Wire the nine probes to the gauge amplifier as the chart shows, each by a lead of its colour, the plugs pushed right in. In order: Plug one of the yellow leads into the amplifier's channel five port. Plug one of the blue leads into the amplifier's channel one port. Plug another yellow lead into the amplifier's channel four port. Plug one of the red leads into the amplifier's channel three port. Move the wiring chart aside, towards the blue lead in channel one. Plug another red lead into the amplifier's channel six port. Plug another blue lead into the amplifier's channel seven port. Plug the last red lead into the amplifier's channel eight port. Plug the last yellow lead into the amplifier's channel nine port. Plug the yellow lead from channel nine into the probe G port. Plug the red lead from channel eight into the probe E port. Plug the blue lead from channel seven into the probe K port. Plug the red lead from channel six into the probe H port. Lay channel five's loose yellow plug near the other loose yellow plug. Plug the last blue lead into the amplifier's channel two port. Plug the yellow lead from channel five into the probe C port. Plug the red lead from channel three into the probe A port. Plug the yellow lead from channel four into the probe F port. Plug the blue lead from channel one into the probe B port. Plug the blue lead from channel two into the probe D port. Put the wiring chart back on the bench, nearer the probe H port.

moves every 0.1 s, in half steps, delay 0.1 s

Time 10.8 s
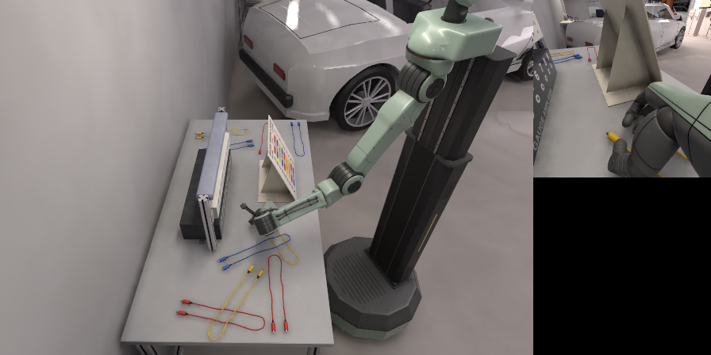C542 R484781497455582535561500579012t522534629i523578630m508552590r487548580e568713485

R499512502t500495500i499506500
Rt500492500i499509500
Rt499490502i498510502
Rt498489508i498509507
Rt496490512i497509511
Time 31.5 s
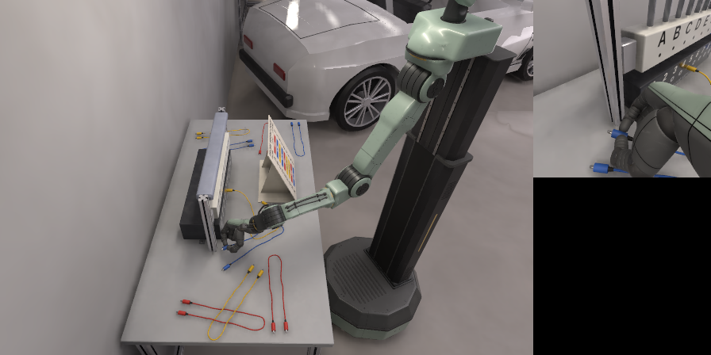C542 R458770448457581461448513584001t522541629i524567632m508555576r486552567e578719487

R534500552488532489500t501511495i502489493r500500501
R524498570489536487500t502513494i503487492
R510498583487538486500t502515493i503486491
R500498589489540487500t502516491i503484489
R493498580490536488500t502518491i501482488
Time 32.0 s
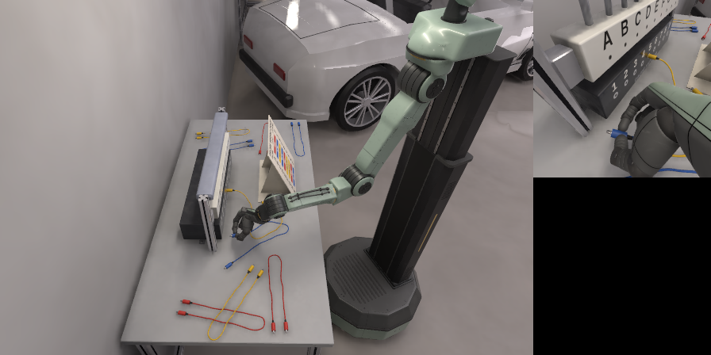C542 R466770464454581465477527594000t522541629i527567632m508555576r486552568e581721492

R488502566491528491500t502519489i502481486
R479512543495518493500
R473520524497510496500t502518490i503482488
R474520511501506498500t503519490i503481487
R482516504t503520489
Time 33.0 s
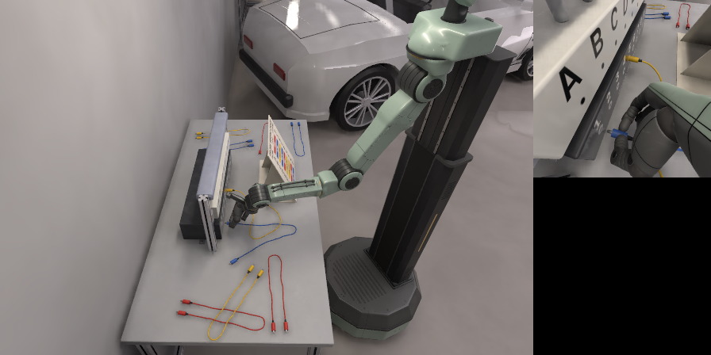C542 R459774481452583471502534594000t522541629i526567632m508555576r486552567e571717494

hold
hold
R497504501499502502500
R493506501
R491504500499502502500
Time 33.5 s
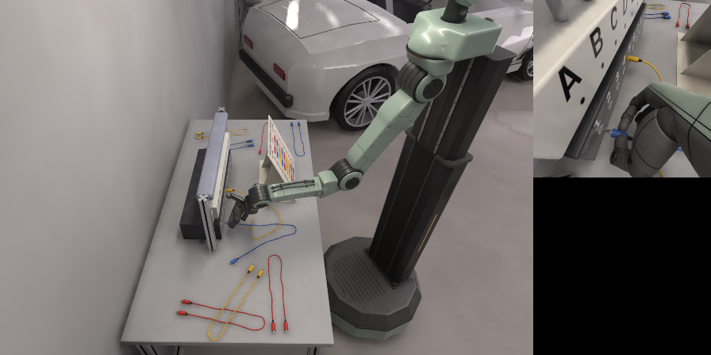C542 R458775481452583471503534594001t523541629i527567632m508555575r486552567e571717494

R491500500
R491498500
R493498501
R493500501
R493500501
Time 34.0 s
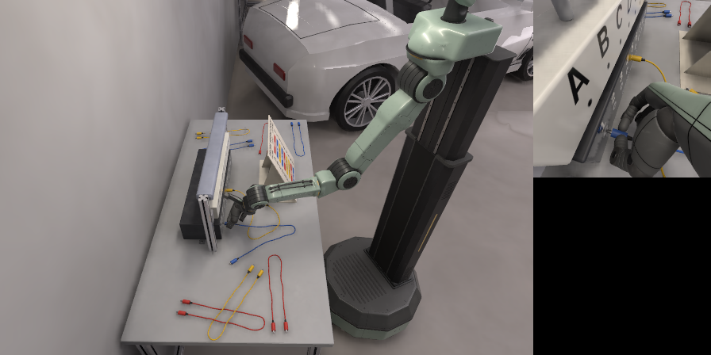C542 R456775481451582471503535594001t523541629i527567632m508555575r486552567e569716493

Ri500490494m500500501r500500501
Rt502512494i500489493
Rt503514493i501487492
Rt504516492i503486491
Rt504519490i504483489
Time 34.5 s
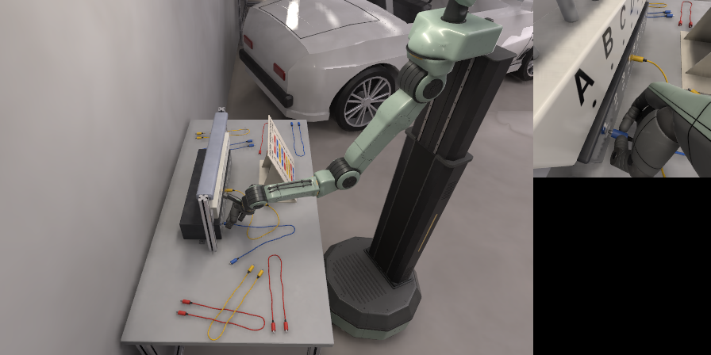C542 R455775480451582471503535594001t522540629i524566631m508555576r486552568e568715493

R499498502t504521489i504482488
R498496504
R495496504
R492496502
R490496502
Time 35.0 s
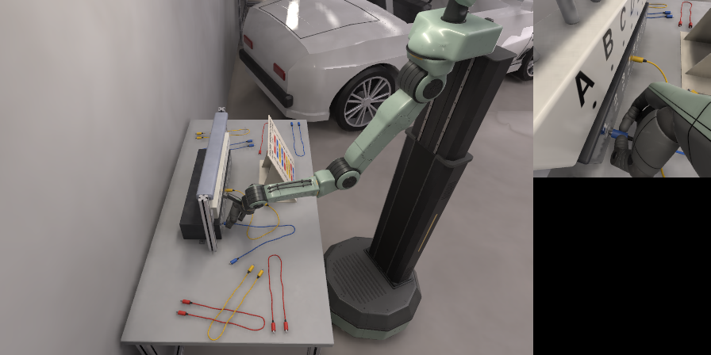C542 R455775481451582471503535594001t522541629i525567632m508555576r486552568e568715493

R488496501
R487496502
R486496501
R484496500
R483498502
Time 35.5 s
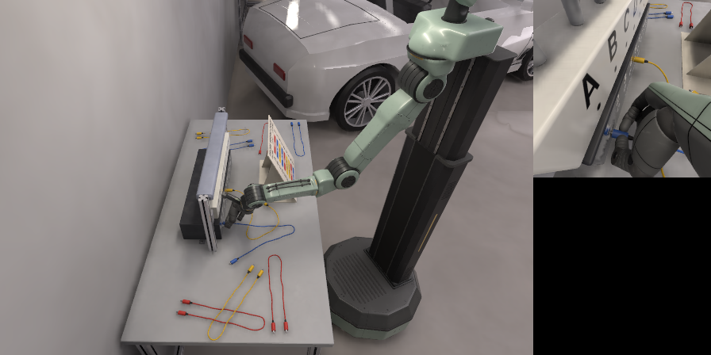C542 R454774481451582471503534594000t521541629i524567632m508555576r486552568e567714493

R486498501
hold
R496498503
R504500505
R505500503
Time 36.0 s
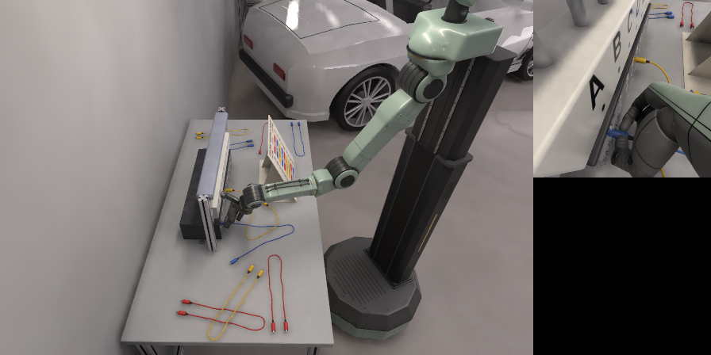C542 R453774481451582471503535594000t521541629i524567632m508555576r486552568e566714493

hold
hold
R504498502t502511495i502490494
R504498500t499500500i500499500
Rt500499500i500501500
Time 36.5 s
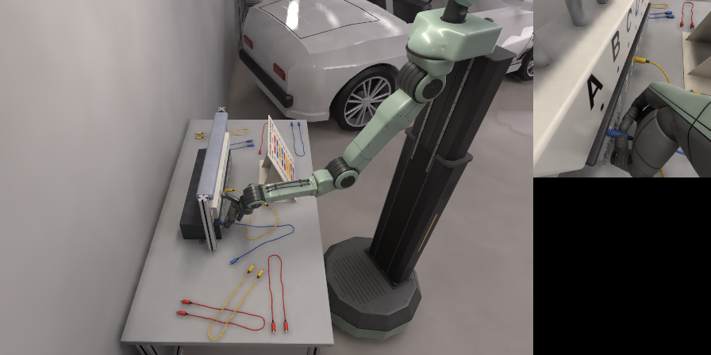C542 R453774481451582471503535594001t522541629i525567632m508555576r486552568e567714493

R504498500t500499500
R512492499t500499500i500502500
R522484498500498500500t500498500
R533470493499488497500t500495499i499505499m500500501
R541458488497476496500t500500499i499503499m500499506r500498505
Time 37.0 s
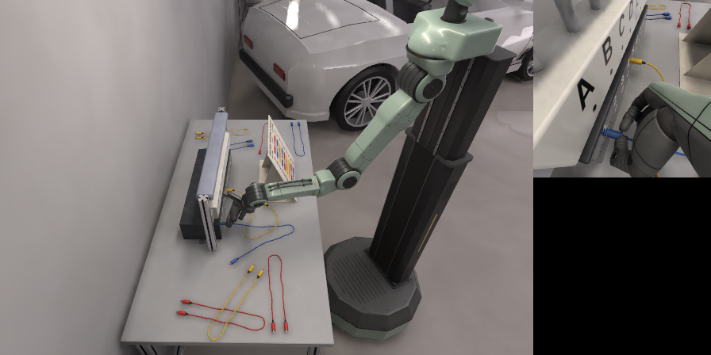C542 R456772480451582471503535594003t522539629i525569632m508555576r486552568e570716493

R537454481497460496500t500498500i499505499m500500507r500499506
R531456476498448495500t500496500i499506499m500500507r500499506
R526458473497444496500t500494500i499506499m500499506r500499506
R526460473498442499500t500497500m500499505r501498505
R530462473500440500500t500501500m500499504r501498504
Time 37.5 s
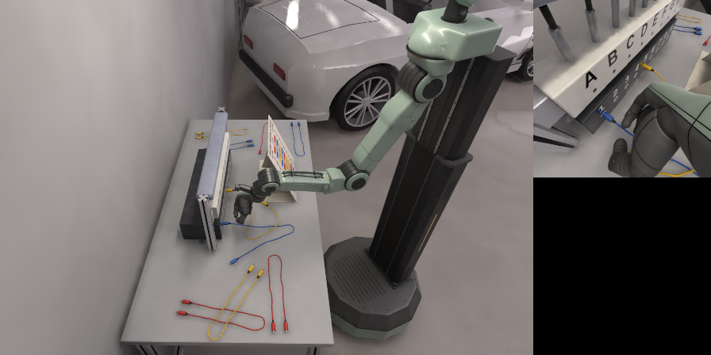C542 R467760474469583454468536587013t522533629i523577630m508554585r486550575e579721498

R531464471499440502500
R536468467498440504500t500501500
R538474466500440504500
R541478465498442504500
R546484461497442501500
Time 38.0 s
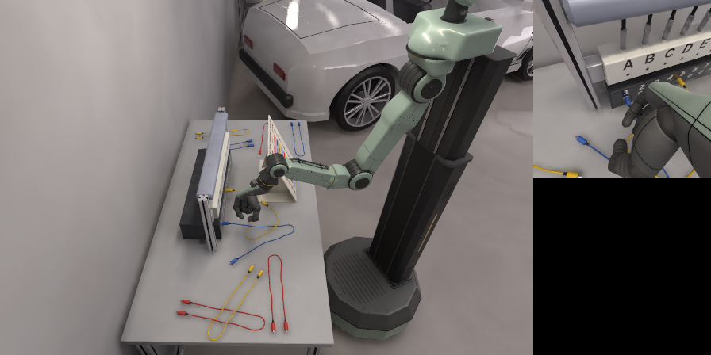C542 R478751465497583445424534556012t522534629i523579630m508552589r487548579e584724501

R552490457496440500500
R555494457492440498500
R558498454490442497500
R560502451490442497500
R563506450488442496500
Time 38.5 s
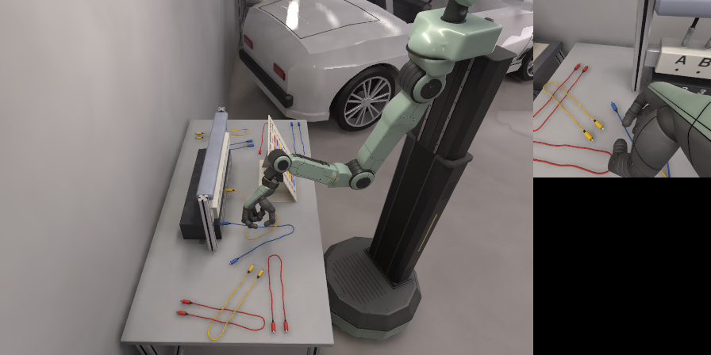C542 R494748453528581448407535505012t522534629i523579630m508552589r487548579e586725502

R566508449487442495500
R567508450486442492500
R568510448486442492500
R569512446487442495500
R571516447487444495500
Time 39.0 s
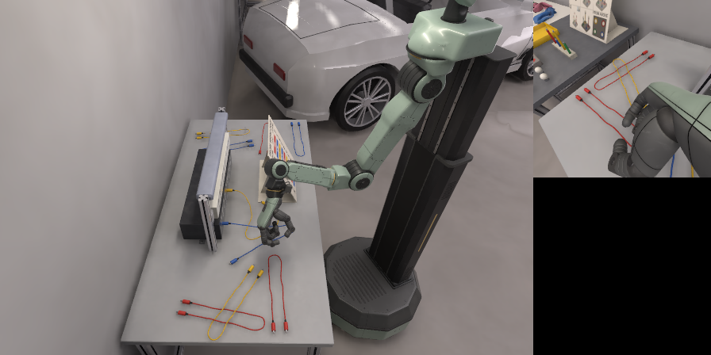C542 R514750440556574463421536450012t522534629i523579630m508552589r487548579e584724500

R571518447487444495500
R572518445487442495500
R572520445487442495500
R572522445487444495500
R575524445488444498500
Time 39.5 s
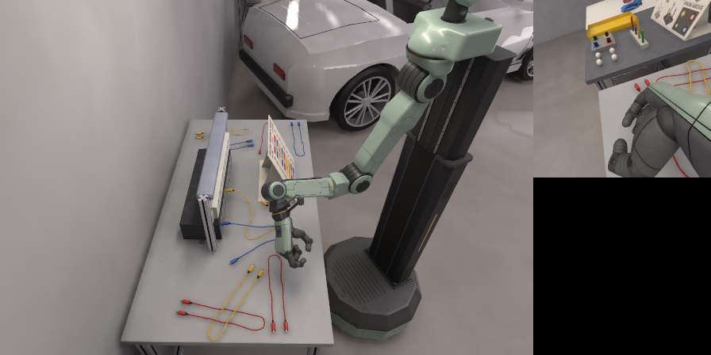C542 R534754426572569491461528412012t522534629i523579630m508552589r487548579e581721493

R575524445488442501500
R572524445488442501500
R572524445488444501500
R572524445487444502500
R573524448487444502500
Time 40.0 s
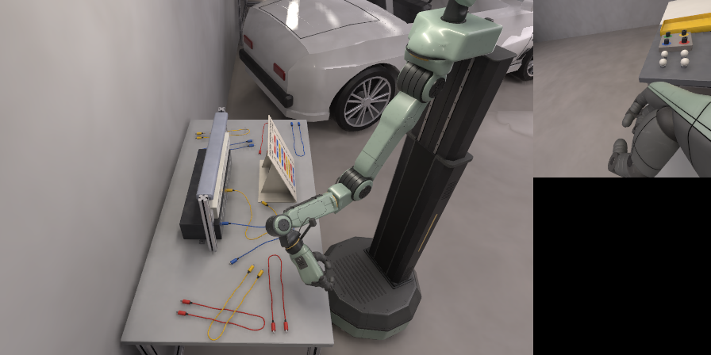C542 R554761413568570523515517403012t522534629i523579630m508552589r487548579e577716479

R574522451487444502500
R575520454486444504500
R575516456486444504500
R578514460487444502500
R580514465486444501500
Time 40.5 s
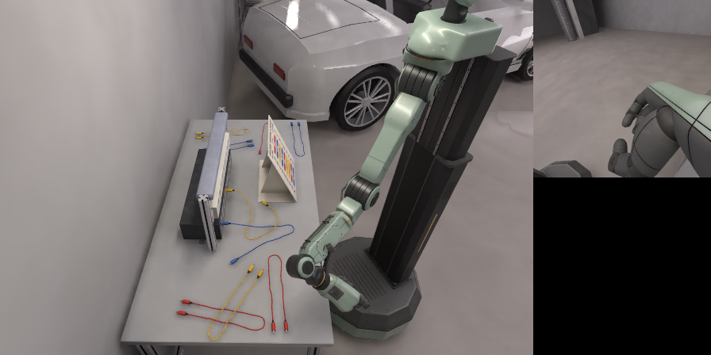C542 R574767400546576546564507424012t522534629i523579630m508552589r487548579e579707460

R576514472487446500500
R568516484489454499500
R557516492491464500500
R535518503494478499500
R516518508496490498500
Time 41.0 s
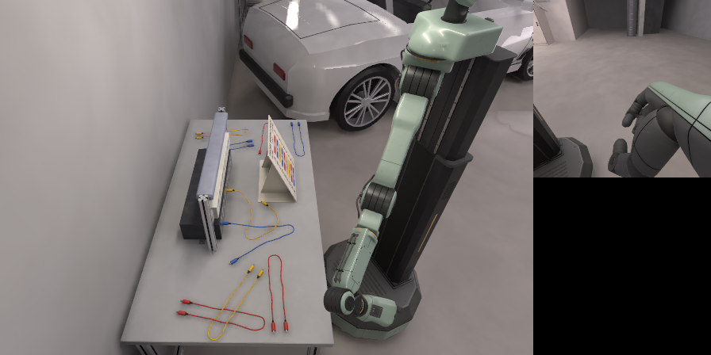C542 R593772395521581554592501462012t522534629i523579630m508552589r487548579e587699444

R505512507
hold
hold
hold
hold
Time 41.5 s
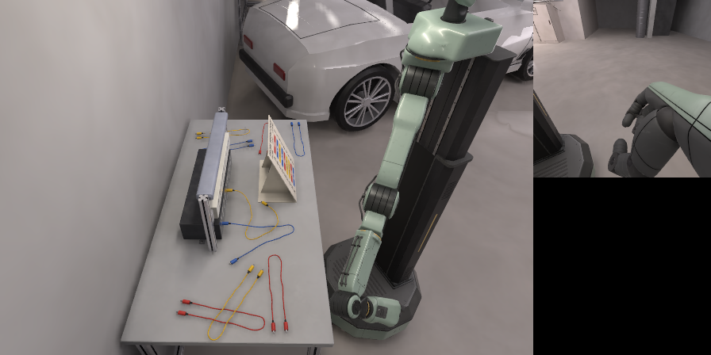C542 R595775396520582554594500466012t522534629i523579630m508552589r487548579e588699443

B505500495
B513500485
B522499473
B530499462
R493502501 B537498455
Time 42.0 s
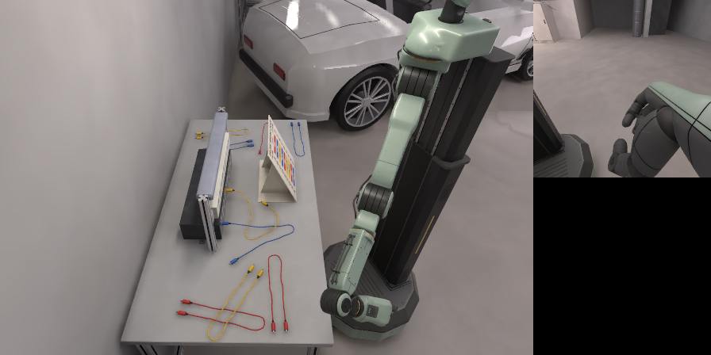C542 R585775396522582553592500462012t522534629i523579630m508552589r487548579e580699443

R495500502500502500500 B543498448
B547498444
B548497441
B549497439
B549497442
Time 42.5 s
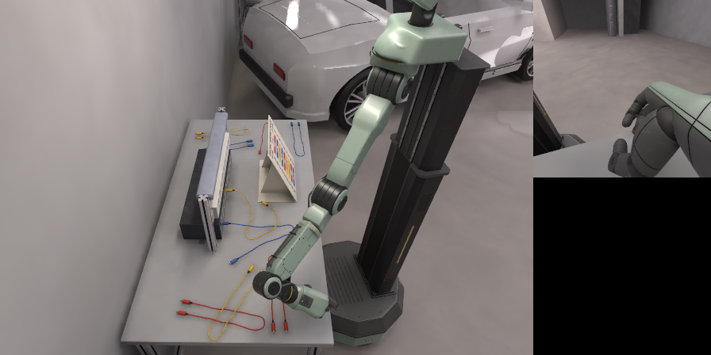C542 R538775402533582547582500443012t522534629i523579630m508552589r487548579e543700450

B545498446
B540498451
B535498458
B528499467
R504500498 B519499478
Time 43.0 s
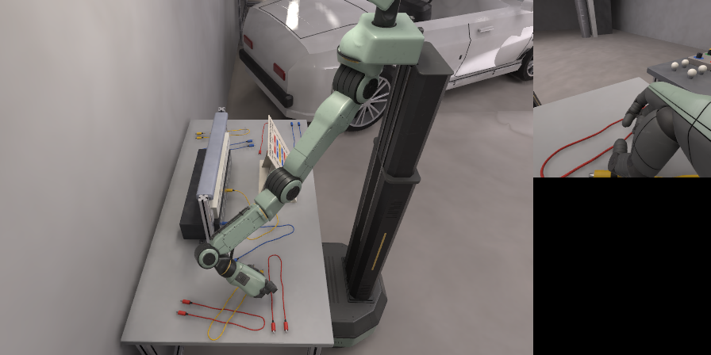C542 R493775418542582539569500427012t522534629i523579630m508552589r487548579e509700463

B510499488
R506498498
hold
hold
hold
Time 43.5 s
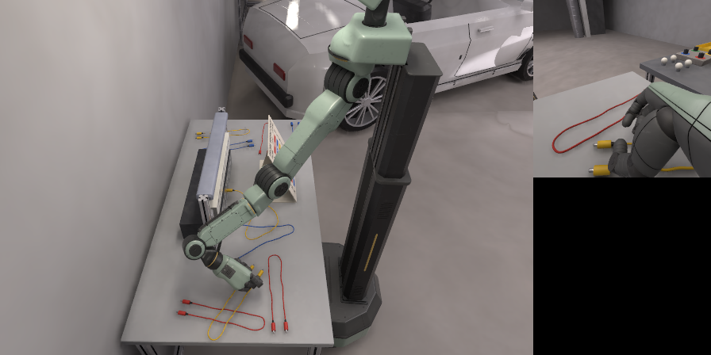C542 R485775421543582538566500425012t522534629i523579630m508552589r487548579e502700467

hold
R500500500500496500500 B500500500
R504502500502492502500
R506504502504486506500
R508506506504480508500
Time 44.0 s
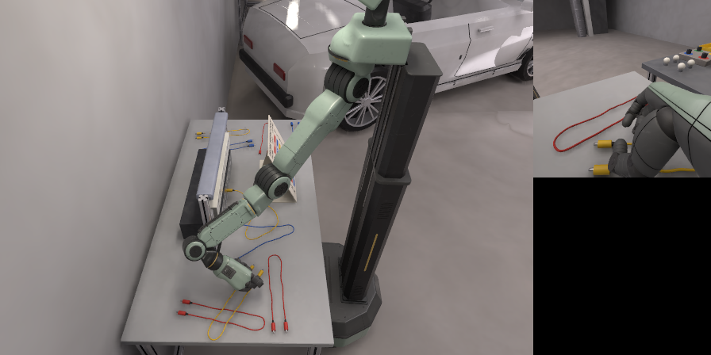C542 R485775422542582539568501427012t522534629i523579630m508552589r487548579e502699466

R508508506504474508500
R510510506506470510500
R512510506508468510500
R512512508508468510500
R510514510506468510500
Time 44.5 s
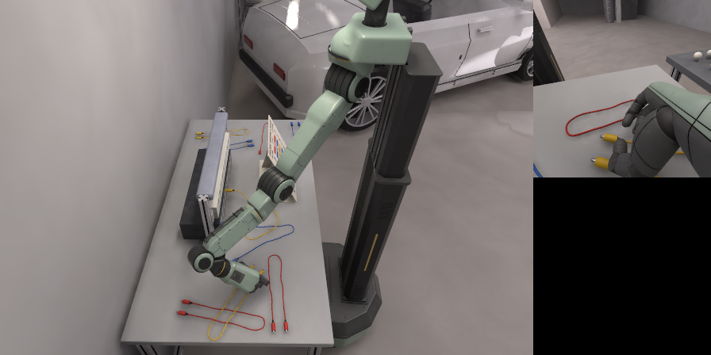C542 R487778424523582552584511446012t522534629i523579630m508552589r487548579e505698460

R510518510506470510500
R508520510504476508500
R506522510504482506500
R504522508502488504500
R502520506
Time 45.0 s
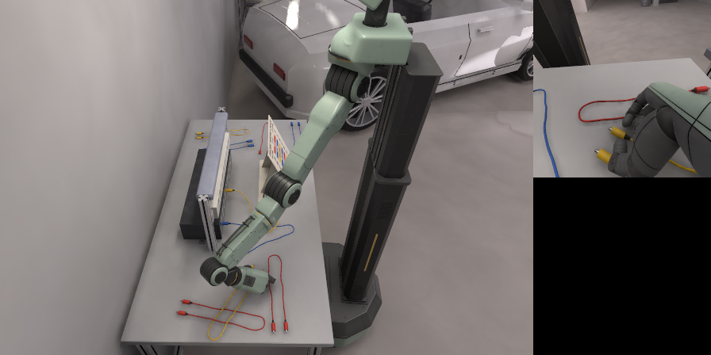C542 R488783427502580559593520470012t522534629i523579630m508552589r487548579e511699456

R502516504
Rt500501500i500499500r500501501
Rt500505500i500496500
R500514504506500502500
Ri500495500
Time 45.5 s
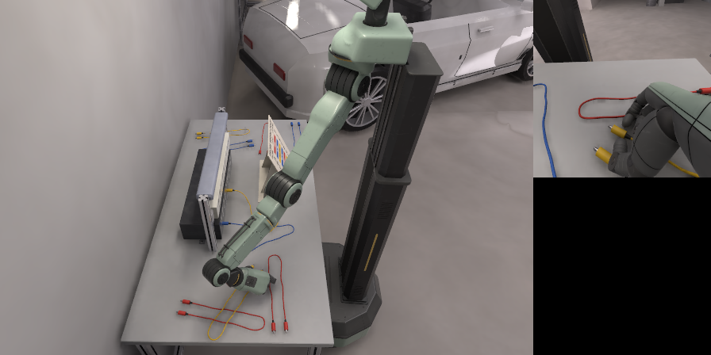C542 R489784427501582557594519472010t522535629i523578630m508552589r487547578e511699456

Ri500495500
R502512506t500501500
Rt500501500i500495500
Rt500502500i500495500
Rt500503500i500495500
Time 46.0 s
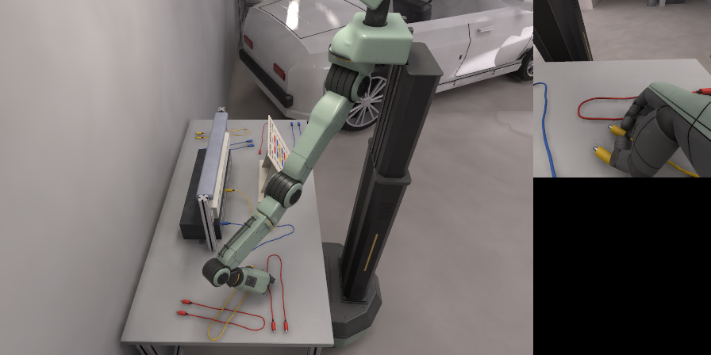C542 R488784427500582557594519472003t522540629i524572631m508552589r486547578e511699456

Rt500504500i500495500
Rt501503498i501497498
Rt501511494i502489494m500500497r500501499
Rt503518491i504483490m500500496r500501497
Rt503520489i504481488m500500496r500500496
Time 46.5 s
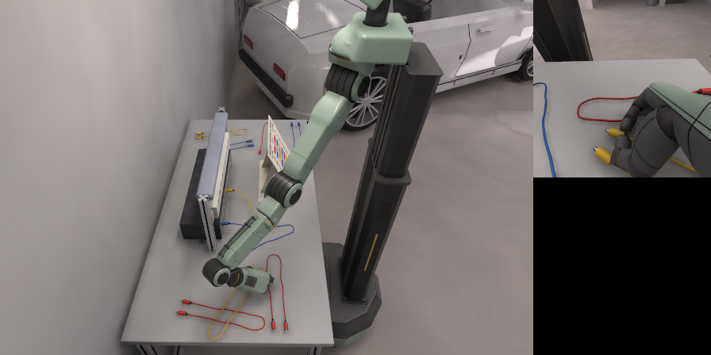C542 R488784427500582557594519472000t522541629i524568631m508553588r486548578e511700456

Rm500500496r501500496
Rt503521488m500500496r501501497
Rm500500496r501501497
Rm500500496r500501497
hold
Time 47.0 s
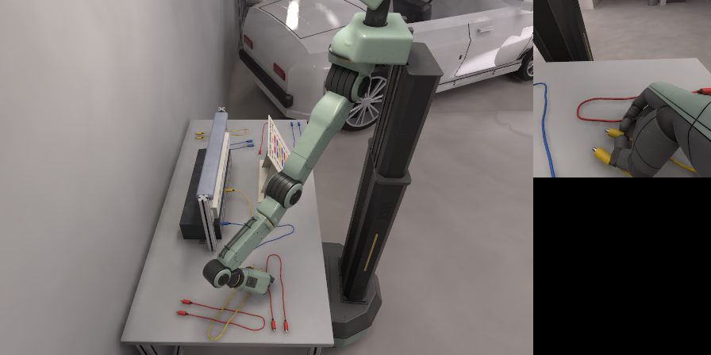C542 R489784427500582557594519473000t522541630i525567631m508553581r486549572e511699455

Rm500500497r500501498
hold
Rm500501498r500502498
R500506506
R500500500
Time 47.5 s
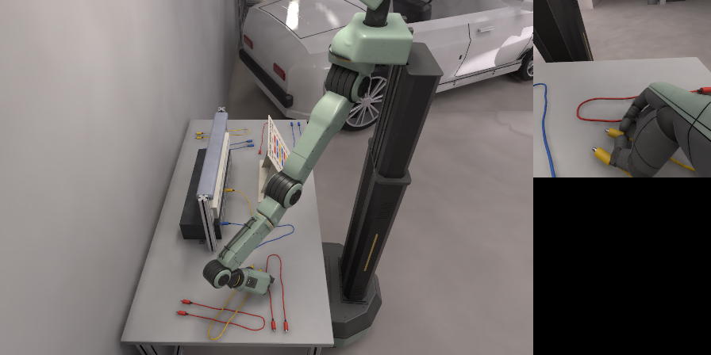C542 R489784427500581558594520472000t522541630i525567631m508553577r486551568e511699455

R500490492
R500468476
R500452464t502519490i503483490m500500499
R502458470t502515492i503487492m500501498r500501499
R502474482t501511495i501490495
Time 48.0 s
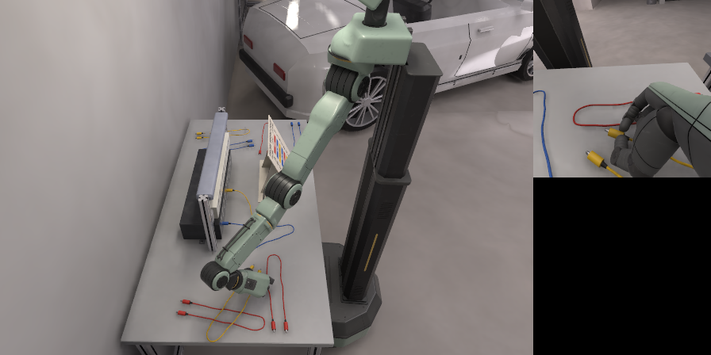C542 R488777421500581559594521472000t522541630i526567631m508554576r486551568e511696452

R500488492t501512494i499489494
Rt502509495i497491495
Rt501507497i500494497m500500501
Rt502509496i501492496
Rr500500501
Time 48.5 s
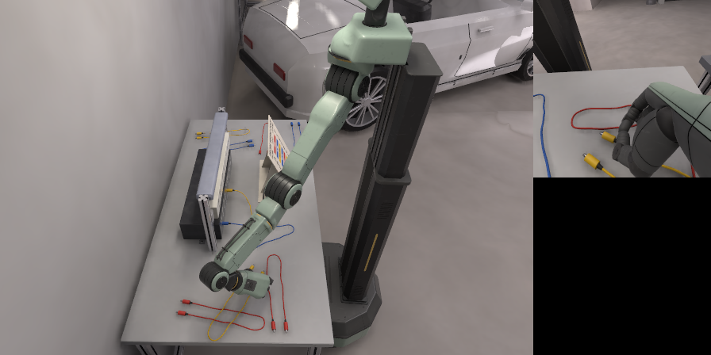C542 R489775419500580560594521472000t522548627i526561628m508555575r486552567e511695451

Rt502510496i502491496
Rt502510495
Rt502511495i502491495
Ri502490495
Rt501508496i501494496m500499502r500499501
R502498500t501498499i500505500m500496505r500498505
Rt500489501i498515501m500498511r500497510
Rt501486502i498517502m499500511r500499508
Rt500489501i498512501m499501508r500499506
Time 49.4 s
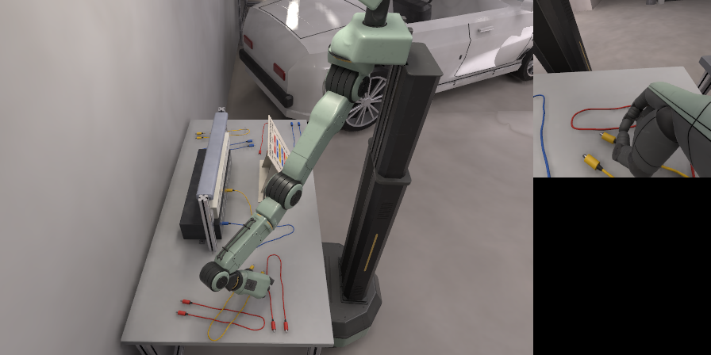C542 R489775419500580560594521472000t522545627i525567629m508551581r486550573e511695451

Rr500499503
hold
hold
R500502502500504500500
R500504504500510500500
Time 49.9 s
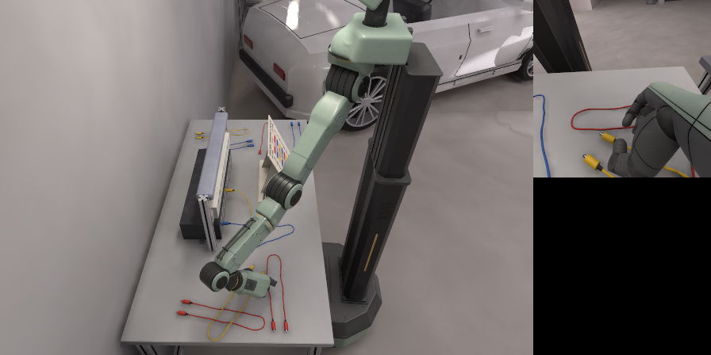C542 R489775419500580560594521472013t522534628i523579630m508552589r486548579e511695451

R500508508500516500500
R500514514500524500500
R502520518500530500500
R502522520500532500500
R502526520500526500500
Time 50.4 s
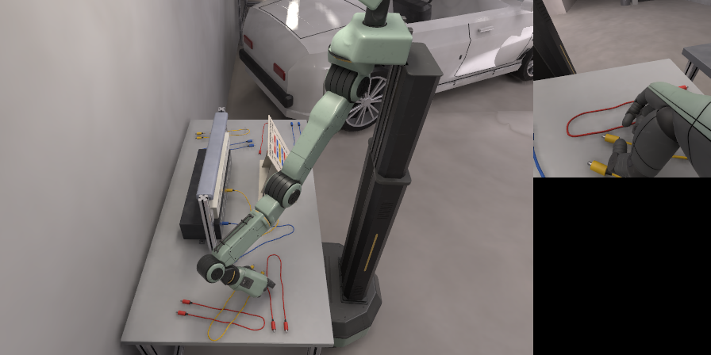C542 R490778422513580558585521452013t522534628i523579630m508552589r486548579e510700457

R502528518500520500500
R502528512500512500500
R502524508500506500500
R500514504
R500514504t500501500i500498500
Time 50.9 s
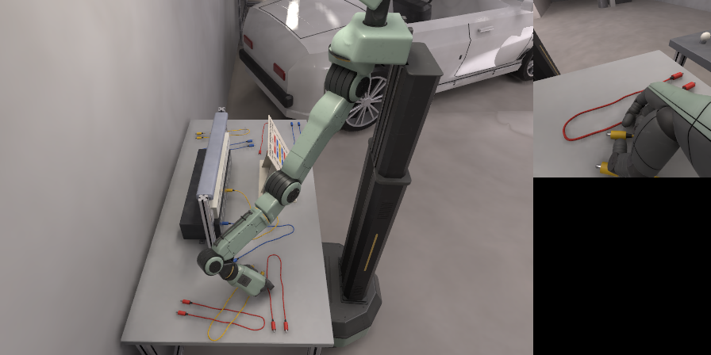C542 R490784425521581555578520441013t522534628i523579630m508552589r486548579e510704463

Rt500505500i501495500
hold
R500512504i500495500
Ri500495500
Rt500501500i500495500
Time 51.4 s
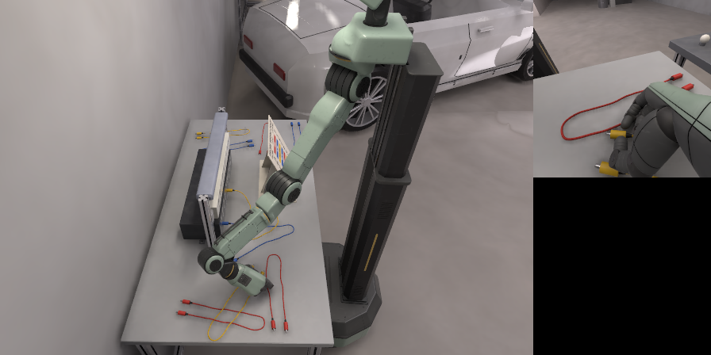C542 R490784425520582554578519441005t522539629i524573630m508552589r486548579e511705463

Rt500502500i501495500
Rt500503500i501495500
Rt500504500i501495500
Rt500499500i500499500
Rt501508496i501492496m500500499r501501499
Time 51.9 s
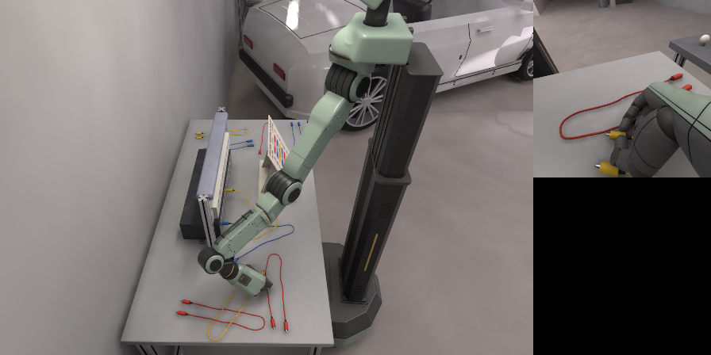C542 R490784425520582553578519441000t522540629i525568632m508552589r486548579e511705464

Rt502515492i503486491m501500496r501501497
Rt503521489i504481488r501500496
Rt502520489m500500496r501500496
Rm500500496r501500496
Rt503520489m500500496r500501497
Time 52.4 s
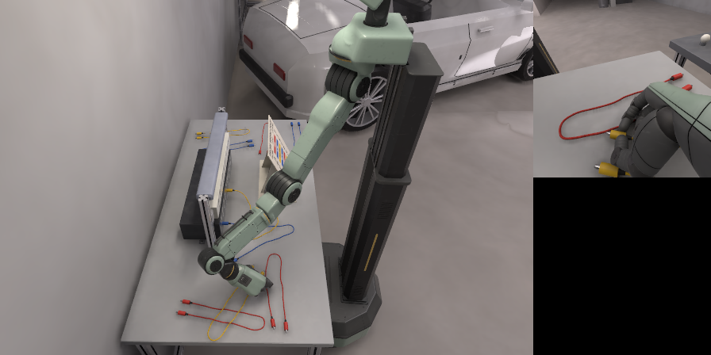C542 R491784425520582554579519441000t522541629i525567632m508552584r486548574e511705463

Rt503521489m500500496r500501497
Rm500500496r500501497
hold
Rm500501497r500501498
R500506504
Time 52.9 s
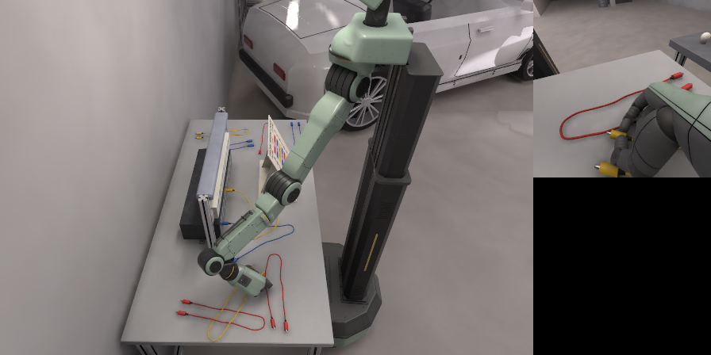C542 R490784425521581555578520441000t522541629i524567631m508552578r486549570e511704463

R498500500m500501498r500502498
R494490492
R490468476
R488452466t503518490i504484490m500501499
R490458472t502514493i503488493m500501498r500501499
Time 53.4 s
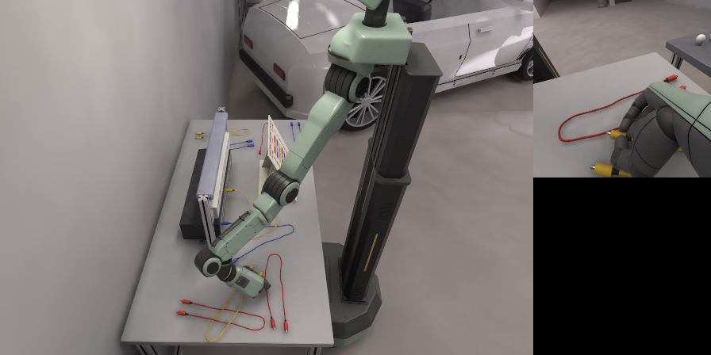C542 R489780422521580556578521441001t522541630i524567631m508554576r486552567e509702461

R494474482t502511495i502490495m500500499
R498486492
R500496498m500500501
hold
hold
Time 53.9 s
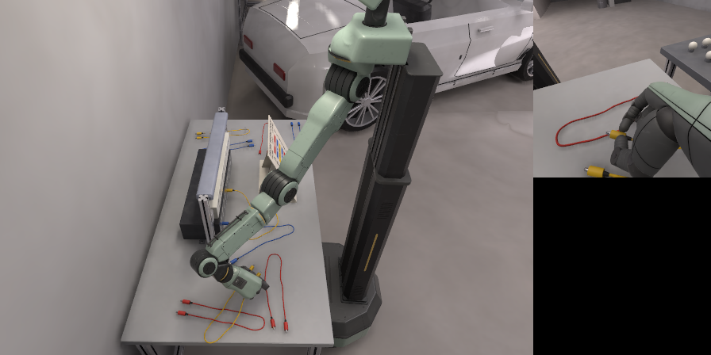C542 R488775418521580556578521441001t522541630i525567632m508554575r486553566e508698458

R504506510
R506514520
R512532532
R512542536
R510540528
